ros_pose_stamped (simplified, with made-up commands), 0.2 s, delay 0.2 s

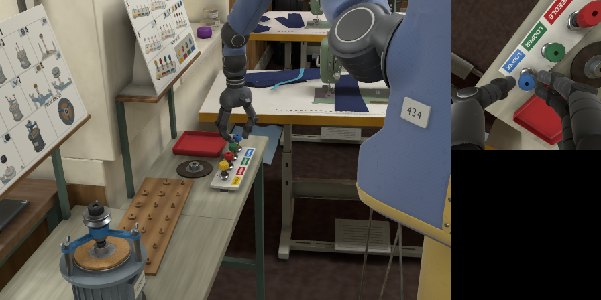R -113 -903 81, -1 0 -100, 97 -25 -1, 34, tips 0 -29 177, 15 28 179, -15 27 178. Base. Camera 1063 538 936, -55 -71 -44, -78 63 -4
pose: {position: {x: -0.1127, y: -0.9026, z: 0.0811}, orientation: {x: -0.792, y: -0.611, z: 0.003, w: 0.001}}
gripper: {position: 0.0339}
thumb: {thumb_x: 0.0000, thumb_y: -0.0289, thumb_z: 0.1766}
index: {index_x: 0.0152, index_y: 0.0281, index_z: 0.1785}
middle: {middle_x: -0.0152, middle_y: 0.0269, middle_z: 0.1783}
base: {forward: 0.0000, left: 0.0000, turn_left: 0.000}

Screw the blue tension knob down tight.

pose: {position: {x: -0.1124, y: -0.9046, z: 0.0810}, orientation: {x: -0.478, y: -0.879, z: 0.002, w: 0.001}}
gripper: {position: 0.0329}
thumb: {thumb_x: 0.0000, thumb_y: -0.0287, thumb_z: 0.1767}
index: {index_x: 0.0152, index_y: 0.0266, index_z: 0.1779}
middle: {middle_x: -0.0152, middle_y: 0.0268, middle_z: 0.1784}
